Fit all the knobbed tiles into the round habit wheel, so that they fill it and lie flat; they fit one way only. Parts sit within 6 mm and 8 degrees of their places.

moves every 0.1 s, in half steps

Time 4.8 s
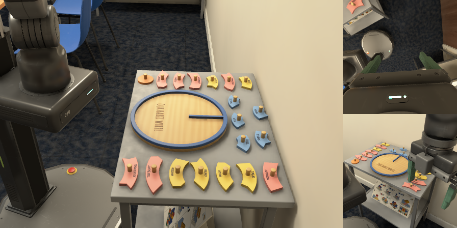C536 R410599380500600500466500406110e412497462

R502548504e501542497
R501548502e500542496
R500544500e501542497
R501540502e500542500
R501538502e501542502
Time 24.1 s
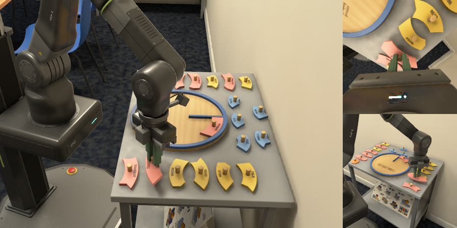C536 R494657419500600500570500428013e449533466

R512472521500470500500
R524488535500446500500
R532496547500426500500
R535500554500416500500
R537498557499412498500
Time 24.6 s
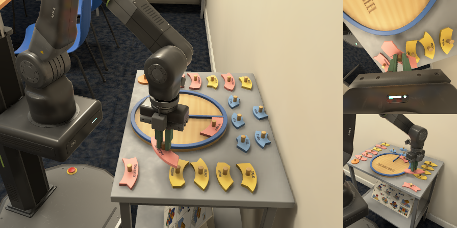C536 R500654428500600500597500474013e449532472

R538498559501410497500
R537498557502410499500
R536500556500412500500
R536498556500414500500
R533498549502424499500
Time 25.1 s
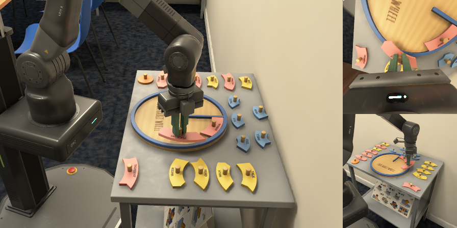C536 R510654442500600500588500547013e453532478

R525502537502440499500
R513514522500464500500
R505524511500484500500
R500526504
R498522501
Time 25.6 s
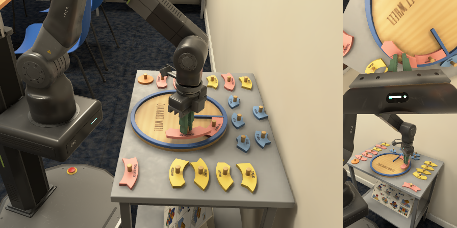C536 R515658449500600500564500577013e457534480

R498512501499500498500
hold
hold
hold
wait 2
R497500499
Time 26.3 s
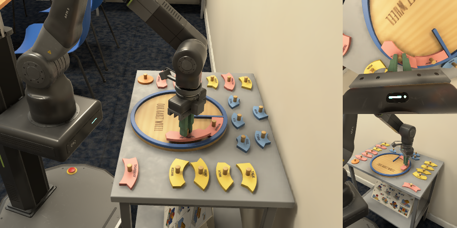C536 R515660449500600500564500577013e458535480

hold
hold
R497498499
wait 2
R498500501
R498504501
R498508501
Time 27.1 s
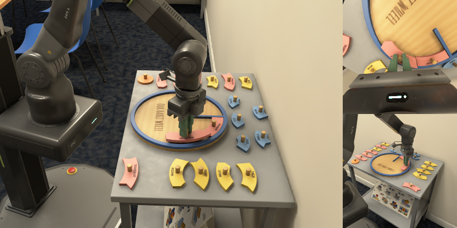C536 R515661449500600500564500577013e458535480

R498512501
R502512499500496500500
R506510499500492500500
R505504497
R502500499
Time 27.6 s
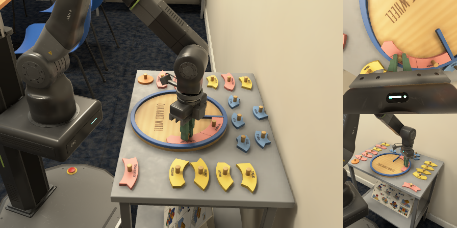C536 R515664449500600500561500579013e461537479

hold
hold
R500500500500500500512
hold
hold
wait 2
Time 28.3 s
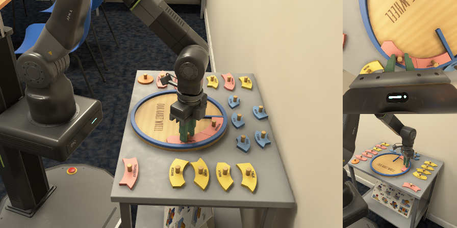C536 R516664449500600500561500579025e461537479

hold
R498490501
R498478501
R498466501
R499462503
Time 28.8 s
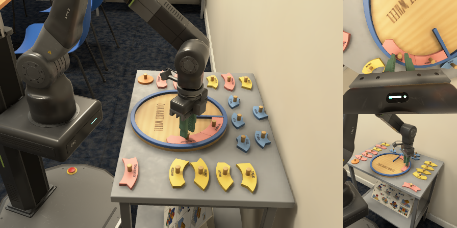C536 R516659449500600500561500579025e459535480

R507468514500502500500
R514484533500504500500
R526496557500508500500
R538498582500512500500
R547498600500514500500
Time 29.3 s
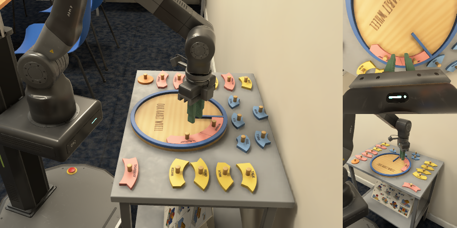C536 R523656463500600500567500575025e458534485

R550500611500516500500
R552500615502516499500
R554498614502516499500
R554498614502516499500
R555498616501516497500
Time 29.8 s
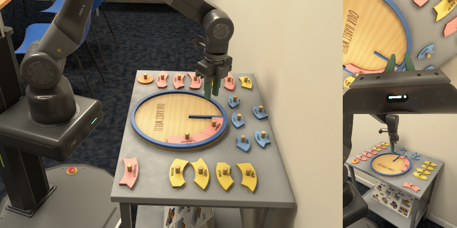C536 R537656494500600500577500564025e465538499

R555500616499516498500
R554500614500516500500
R553498612502516499500
R549498609502516499500
R544498599502514499500
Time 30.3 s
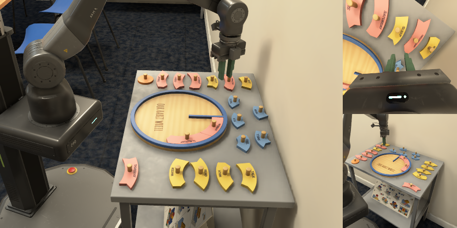C536 R552656525500600499586501552025e473547514

R538498582502512499500
R526502557502508499500
R513510531502504499500
R504516513
R502518504
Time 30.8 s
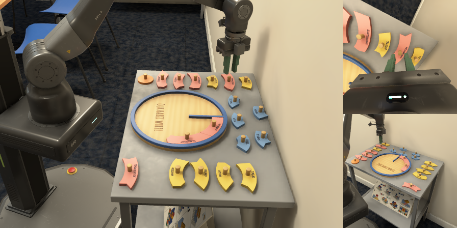C536 R557658536500600500588500547025e478553521

R500514500
R497506499
hold
hold
R499498498
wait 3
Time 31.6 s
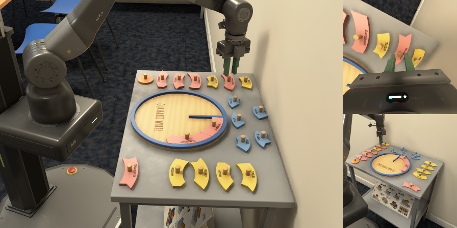C536 R557660536500600500588500547025e479554521

R497514499
R497530499
R497532499
R497522499500500500484
hold
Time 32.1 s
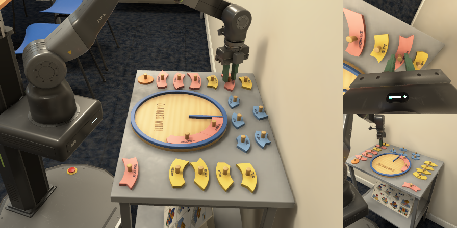C536 R557667536500600500588500547025e481556522

hold
R499498498
hold
hold
hold
R497498499500502500496
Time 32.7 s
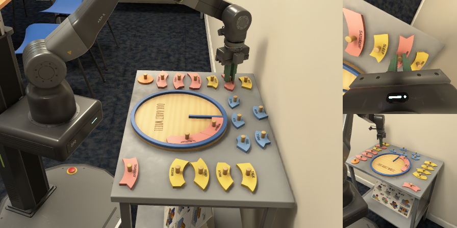C536 R557667536500600500588500547013e481557522

R497494499
R497478499
R497462499
R497448499
R496446497
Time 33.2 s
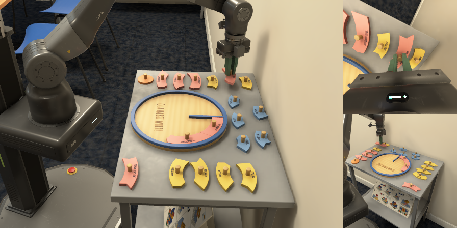C536 R557658536500600500589500546013e478554521

R489458487500508500500
R479476475500520500500
R460490455500536500500
R442496437500552500500
R429498419500568500500
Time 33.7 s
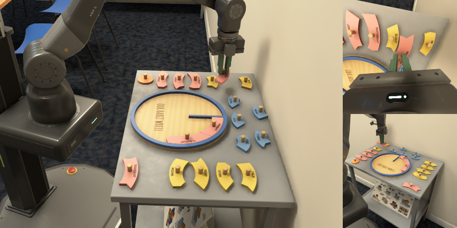C536 R549654527500600500597500522013e471546516

R418498406500578500500
R413498400498582501500
R410496399498584501500
R411498401498584501500
R411498401498584501500
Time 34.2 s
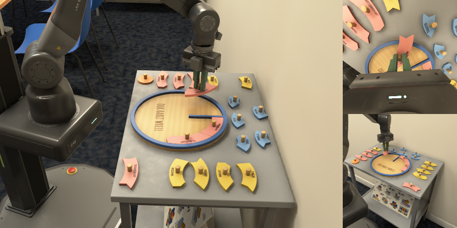C536 R525654498500600500582500442013e457534503

R412498398500584500500
R412498398500584500500
R413498400498584501500
R414498402499584503500
R418498406498578501500
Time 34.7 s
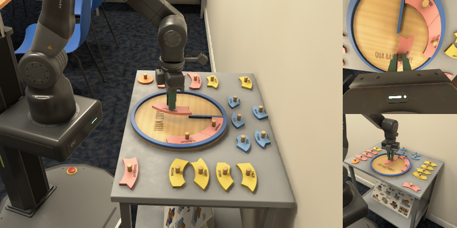C536 R504654474500600500524500403013e443528491

R426498414498570501500
R442500433498556501500
R459502453500540500500
R479512475500522500500
R490524489498510501500
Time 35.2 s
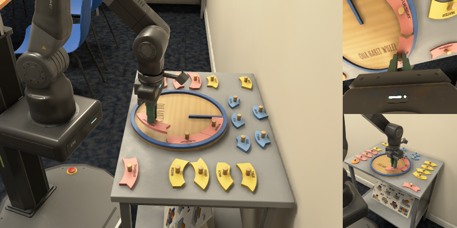C536 R490656457500600500478500403013e437526486

R498528496
R499522498500500500500
R498512501
R498504501
hold
hold
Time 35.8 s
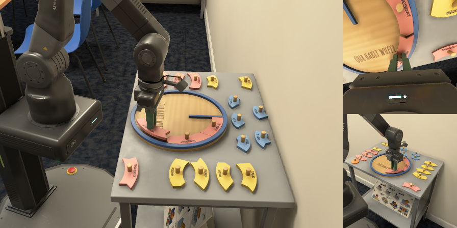C536 R490660457500600500477500403013e442527484

R500502500
R498506501
R498510501
R498512501
R500512496500498500500
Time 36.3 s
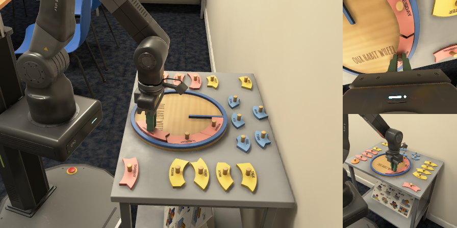C536 R490663457500600500477500403013e444528484

R501510493500494500500
R502506495
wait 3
R497500499500500500512
hold
hold
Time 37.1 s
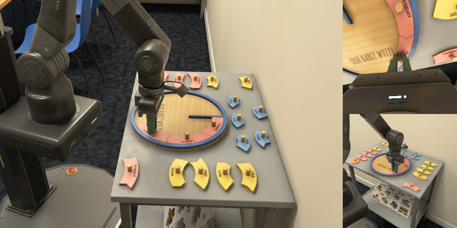C536 R490664456500600500480500402013e446529483

hold
hold
hold
R500492500
R500480500
R499468503
